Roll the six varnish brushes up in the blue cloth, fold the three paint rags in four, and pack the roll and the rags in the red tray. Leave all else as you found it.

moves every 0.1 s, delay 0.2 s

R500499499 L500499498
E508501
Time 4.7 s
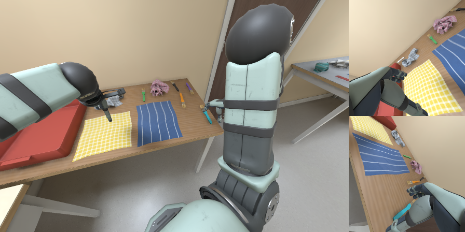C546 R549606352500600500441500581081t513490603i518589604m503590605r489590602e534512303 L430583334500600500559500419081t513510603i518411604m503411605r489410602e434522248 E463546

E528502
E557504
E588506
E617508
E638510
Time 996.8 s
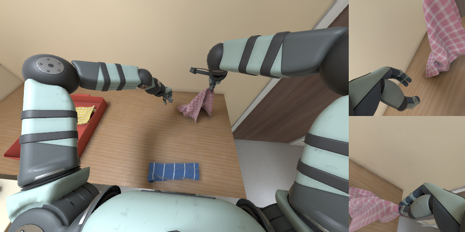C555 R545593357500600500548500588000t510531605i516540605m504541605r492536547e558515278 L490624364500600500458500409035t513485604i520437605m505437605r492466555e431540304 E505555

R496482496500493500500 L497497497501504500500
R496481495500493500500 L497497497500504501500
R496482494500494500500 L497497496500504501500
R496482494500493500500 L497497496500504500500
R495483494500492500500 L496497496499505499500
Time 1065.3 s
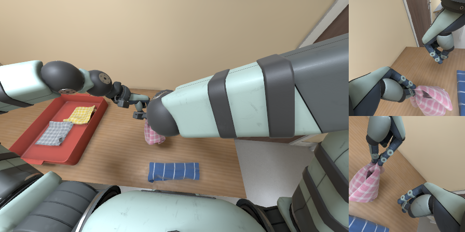C555 R500595302498597478531522593000t513542600i523542605m504535602r492534551e544505262 L473595316520592467442485420000t511467605i521461605m504458605r492464547e393534272 E505555

hold
Ri500499500 B500501500
B500505503
B501512507
B502521511
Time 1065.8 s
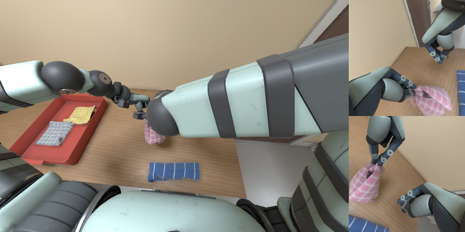C555 R500595302498597478531522593000t514542600i523542605m504535602r492534551e544505262 L473595316520592467442484420000t511467605i521461605m504458605r492464547e393534272 E505555

L497500499500500500500 B502529515
L496500500 B502535519
B503541523
B503547526
B503551528
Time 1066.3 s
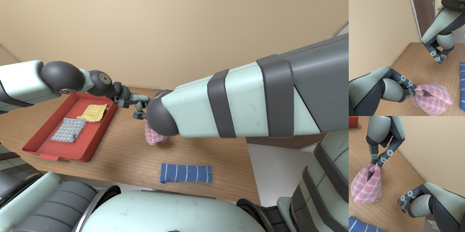C555 R500595302498597478531522593000t514542600i523542605m504534602r492534551e546505261 L473595316520592467442484420000t511467605i521461605m504458605r492464547e395534273 E505555

B503554529
B503558531
B503560533
B503560533
B503559533
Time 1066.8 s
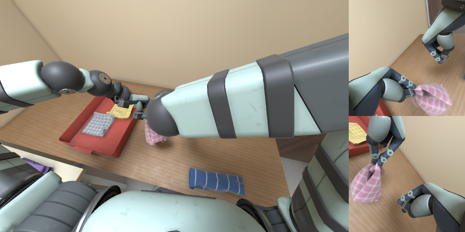C555 R500595302498597477531522593000t514542600i523542605m504534602r492534551e547505261 L473595316520592467442484420000t511467605i521461605m504458605r492464547e396534273 E505555

B503559532
B503557531
B503553528
B503548526
B503543524
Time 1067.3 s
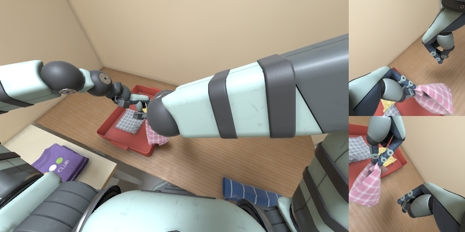C555 R501595302498597478531522593000t514542600i523542605m504534602r492534551e548505261 L474595316520592467442484420000t511467605i521461605m504458605r492464547e397534273 E505555

B502537521
B502531517
B502524513
B501516509
B501508505
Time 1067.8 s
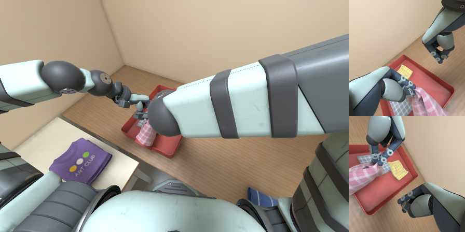C555 R501595302499597478531522593000t514542600i523542605m504534602r492534551e547505261 L474595316520592467442484420000t511467605i521461605m504458605r492464547e396534273 E505555

hold
hold
hold
hold
hold
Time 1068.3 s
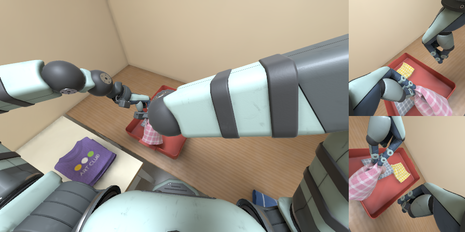C555 R501595302498597478531522593000t514542600i523542605m504534602r492534551e544505262 L474595316520592467442484420000t511467605i521461605m504458605r492464547e393534273 E505555

hold
hold
hold
hold
hold
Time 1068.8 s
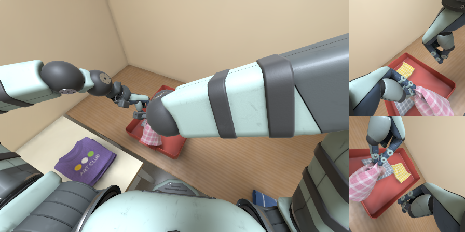C555 R500595302498597478531522593000t514542600i523542605m504534602r492534551e544505262 L473595316520592467442484420000t511467605i521461605m504458605r492464547e393534272 E505555

hold
hold
hold
hold
hold
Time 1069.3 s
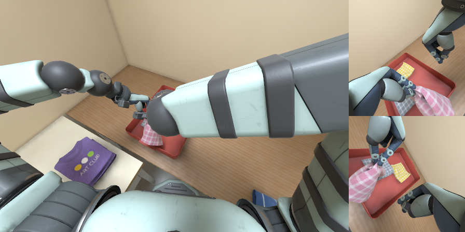C555 R500595302498597478531522593000t514542600i523542605m504534602r492534551e544505262 L473595316520592467442484420000t511467605i521461605m504458605r492464547e393534272 E505555

hold
hold
hold
hold
hold
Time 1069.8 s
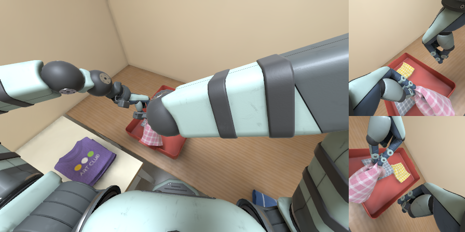C555 R500595302498597478531522593000t514542600i523542605m504534602r492534551e544505262 L473595316520592467442484420000t511467605i521461605m504458605r492464547e393534273 E505555

hold
hold
hold
B500499499
B500495491
